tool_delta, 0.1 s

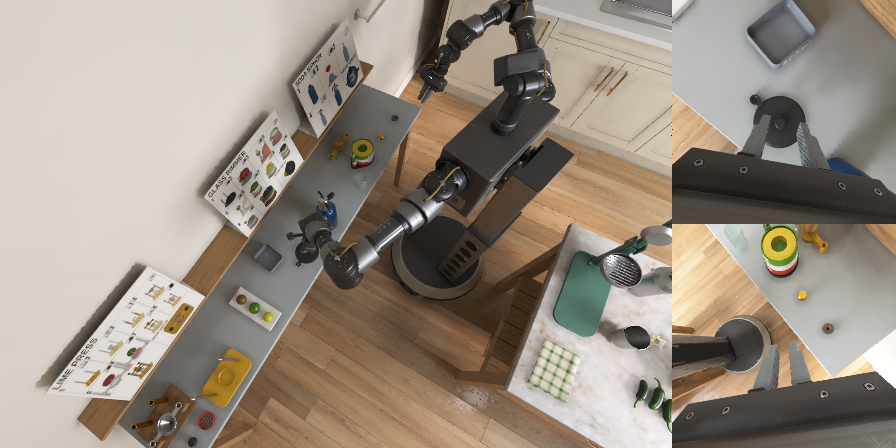R 294 1205 1087, -36 90 -22, -53 0 85, 15. L -231 1357 475, -38 93 1, 3 0 100, 38. Base. Camera 2250, -6 92 38, 100 7 0

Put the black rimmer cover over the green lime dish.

R500500500 L495499511 B500500500
